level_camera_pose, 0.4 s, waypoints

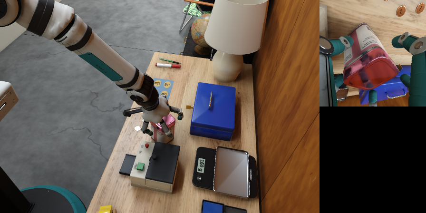R 15 729 645, 28 92 29, 71 -40 58, 113, tips 0 -64 146, 60 -19 146, 38 53 146, -38 52 146, -61 -19 146. Camera 832, 0 71 70, 100 0 0
R504682411528592529571460558113t500500500i500500500m500500500r500500500l500500500

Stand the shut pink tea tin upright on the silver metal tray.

R503683411537585538567447553095t500509500i492502500m494491500r505494500l507502500
